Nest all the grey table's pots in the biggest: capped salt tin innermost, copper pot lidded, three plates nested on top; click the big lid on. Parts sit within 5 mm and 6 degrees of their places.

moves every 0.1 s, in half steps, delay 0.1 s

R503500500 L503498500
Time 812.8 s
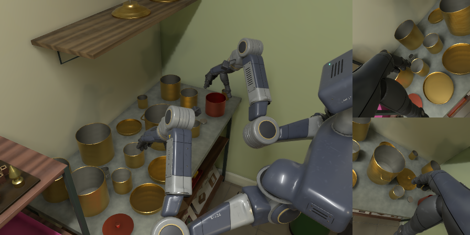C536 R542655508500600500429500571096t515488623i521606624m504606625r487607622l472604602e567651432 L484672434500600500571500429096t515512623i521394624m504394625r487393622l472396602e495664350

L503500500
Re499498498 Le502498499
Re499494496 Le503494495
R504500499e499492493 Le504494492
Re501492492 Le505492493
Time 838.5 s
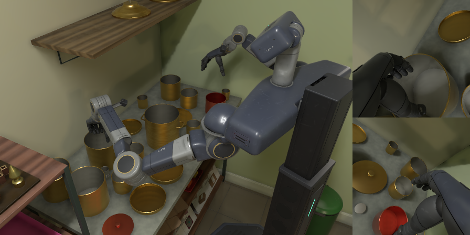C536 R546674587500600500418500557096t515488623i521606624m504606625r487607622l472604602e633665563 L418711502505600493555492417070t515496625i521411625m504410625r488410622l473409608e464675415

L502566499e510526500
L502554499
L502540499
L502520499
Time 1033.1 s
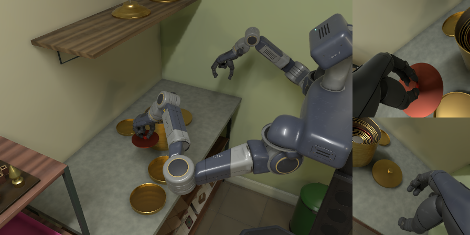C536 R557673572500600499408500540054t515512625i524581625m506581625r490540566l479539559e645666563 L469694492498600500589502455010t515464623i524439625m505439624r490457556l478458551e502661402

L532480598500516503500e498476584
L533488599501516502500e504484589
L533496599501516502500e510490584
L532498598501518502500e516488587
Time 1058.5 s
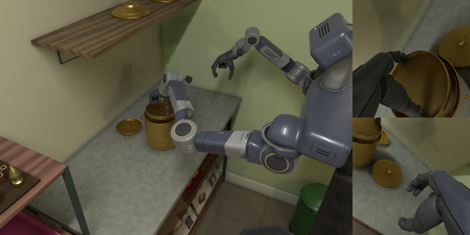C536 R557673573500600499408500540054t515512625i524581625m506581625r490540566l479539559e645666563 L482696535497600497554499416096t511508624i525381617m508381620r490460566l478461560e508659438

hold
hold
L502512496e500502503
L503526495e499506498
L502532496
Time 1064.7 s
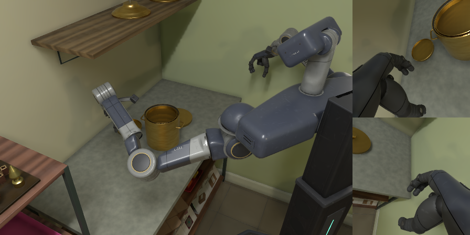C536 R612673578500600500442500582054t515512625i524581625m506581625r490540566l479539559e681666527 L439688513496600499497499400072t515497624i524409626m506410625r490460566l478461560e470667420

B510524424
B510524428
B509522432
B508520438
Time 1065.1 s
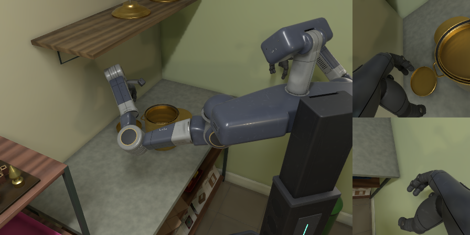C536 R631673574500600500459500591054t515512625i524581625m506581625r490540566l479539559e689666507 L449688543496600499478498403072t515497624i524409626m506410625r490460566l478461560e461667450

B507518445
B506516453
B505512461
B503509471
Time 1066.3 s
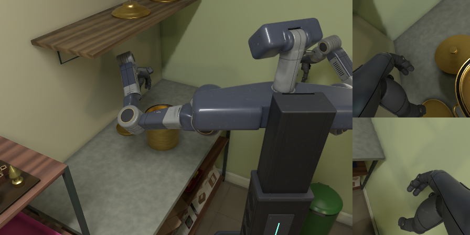C536 R648673565499600500477500597054t515512625i524581625m506581625r490540566l479539559e693666489 L454691566496600500461498408072t515497624i524409626m506410625r490460566l478461560e458668474

L420550477499496498500
L435570480499496498500e501514494
L454586488497498500500
L470594491497498500500
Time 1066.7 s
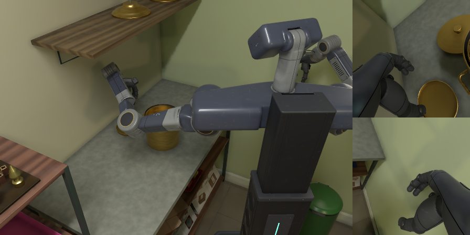C536 R648673565500600500477500597054t515512625i524581625m506581625r490540566l479539559e693666489 L439706562498600498463497407072t515497624i524409626m506410625r490460566l478461560e458671472

L479598493499498498500
L481594492500498500500
L484578492500498500500
L488554494500498500500
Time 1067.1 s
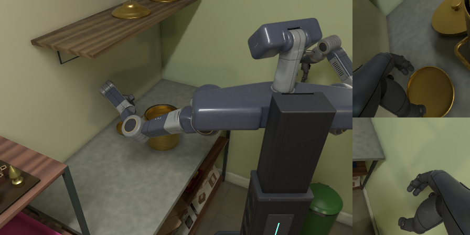C536 R648673565500600500477500597054t515512625i524581625m506581625r490540566l479539559e693666489 L434726561499600497464497407072t515497624i524409626m506410625r490460566l478461560e462679474

L495526497
hold
hold
hold
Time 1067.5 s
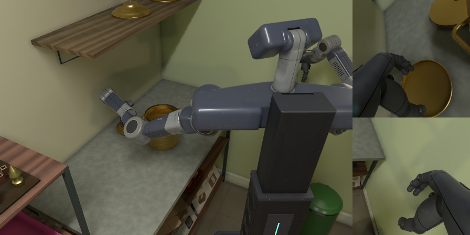C536 R648673565500600500477500597054t515512625i524581625m506581625r490540566l479539559e693666489 L434730561499600497464497407072t515497624i524409626m506410625r490460566l478461560e463680474

L502498499
hold
hold
L503498500
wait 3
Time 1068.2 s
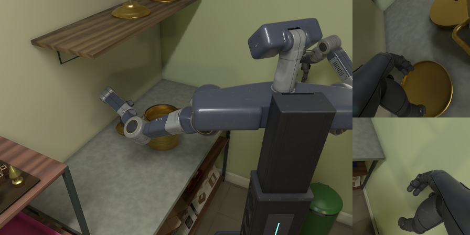C536 R648673565500600500477500597054t515512625i524581625m506581625r490540566l479539559e693666489 L434730561499600497464497407072t515497624i524409626m506410625r490460566l478461560e463680474

L500514497
L500530497e502502506
L500536497497500500500
L500532497
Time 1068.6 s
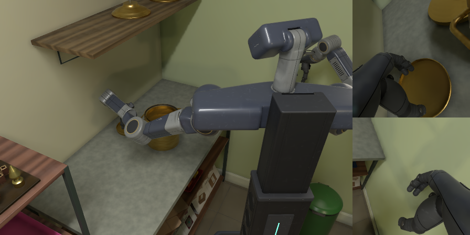C536 R648673565500600500477500597054t515512625i524581625m506581625r490540566l479539559e693666489 L433735561499600496464496407072t515497624i524409626m506410625r490460566l478461560e463681475

L502528499
L500524497
L500514497
hold
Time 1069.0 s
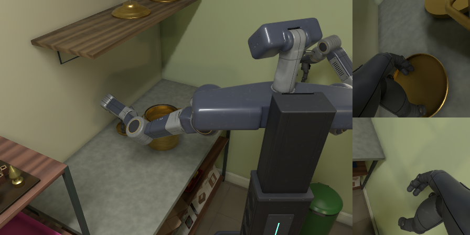C536 R648673565499600500477500597054t515512625i524581625m506581625r490540566l479539559e693666489 L433740561499600496464496407072t515497624i524409626m506410625r490460566l478461560e464682476

hold
hold
Lt498513499i500498501m501486500
Lt498514499i502483496m501482499
Lt498514498i503483496m501482499
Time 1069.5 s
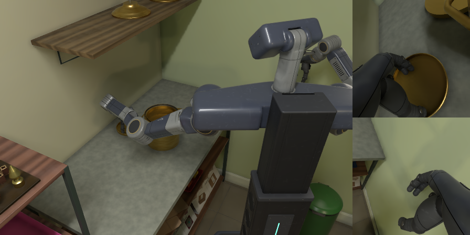C536 R648673565499600500477500597054t515512625i524581625m506581625r490540566l479539559e693666489 L433740561499600497464497407086t513504625i524404626m507401625r490460566l478461560e464682476

L502504496t498515495i503483495m501482497
Lt498518492i503484493m501483495
Lt498521490i502484492m502483495
Lt498528486i503484492m502483495
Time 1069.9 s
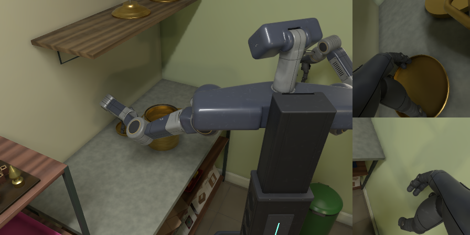C536 R648673565499600500477500597054t515512625i524581625m506581625r490540566l479539559e693666489 L433740561499600497465497407096t511505625i527389621m508391623r490460566l478461560e464683476

Lt500529486i503484492m501483494
Lm500483494
hold
hold
L503504498502500503500
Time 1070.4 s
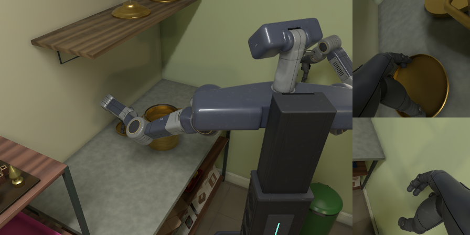C536 R648673565500600500477500597054t515512625i524581625m506581625r490540566l479539559e693666489 L433740561499600496465496407096t511504625i528388621m509390623r490460566l478461560e464682476

L503502498505500509500
L503488498
L500472497
L502462499
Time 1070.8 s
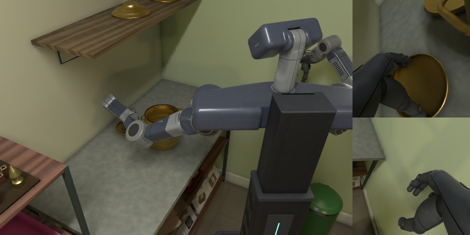C536 R648673565500600500477500597054t515512625i524581625m506581625r490540566l479539559e693666489 L433738561495600498465496407096t511504625i528388621m509389623r490460566l478461560e464684473

L502464499
L502476496
hold
hold
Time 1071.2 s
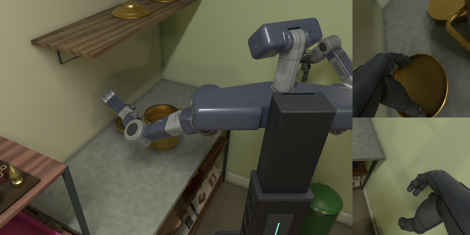C536 R648673565500600500477500597054t515512625i524581625m506581625r490540566l479539559e693666489 L434734561495600498465497406096t511504625i528388621m509389623r490460566l478461560e463682472

hold
L503480498
L509458495500498500500
L512438493500496500500
L514426492500496500500e485476478
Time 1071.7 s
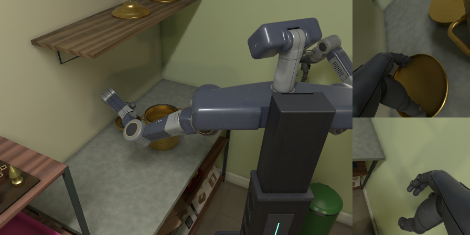C536 R648673565500600500477500597054t515512625i524581625m506581625r490540566l479539559e693666489 L435728560495600498466496406096t511504625i528388621m509389623r490460566l478461560e462681470

L515416490500494500500
L517410489500494500500
L517410489502494499500
L520414487502494499500
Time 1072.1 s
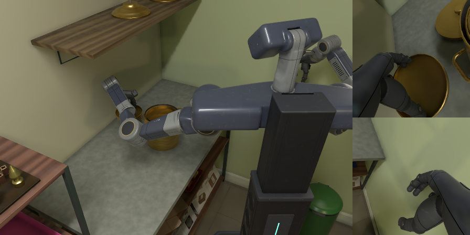C536 R648673565500600500477500597054t515512625i524581625m506581625r490540566l479539559e693666489 L438710559494600498470497405096t511504625i528388621m509389623r490460566l478461560e458675466

L533420481500494500500e486472483
L548434474500494500500
L564458465500494500500
L573478460499494498500
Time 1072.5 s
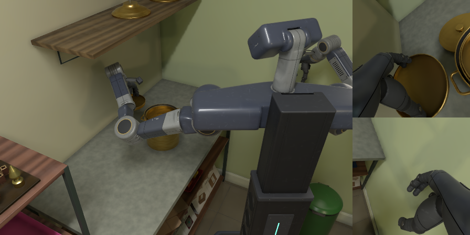C536 R648673565500600500477500597054t515512625i524581625m506581625r490540566l479539559e693666489 L446694554494600499474497403096t511504625i528388621m509389623r490460566l478461560e456673460

L579492458499494498500
L579496458500494500500e504518463
L579498458500494500500e505516465
L579498458499494498500e506518472
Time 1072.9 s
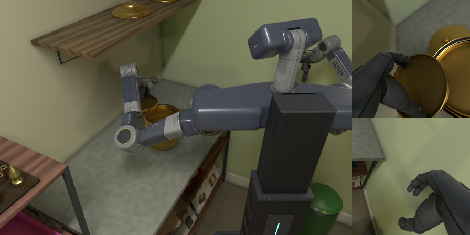C536 R648673565500600500477500597054t515512625i524581625m506581625r490540566l479539559e693666489 L463693545494600498479497402096t511504625i528388621m509389623r490460566l478461560e457677452

L574498459499494498500e507518479
L567500462500496500500e506514482
L548508474500496500500
L529514485
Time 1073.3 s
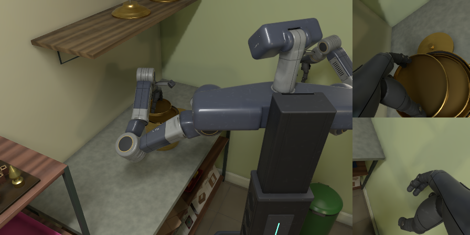C536 R648673565500600500477500597054t515512625i524581625m506581625r490540566l479539559e693666489 L478693537494600498483497401096t511504625i528388621m509389623r490460566l478461560e459681448

L512510493
hold
L500498497
hold
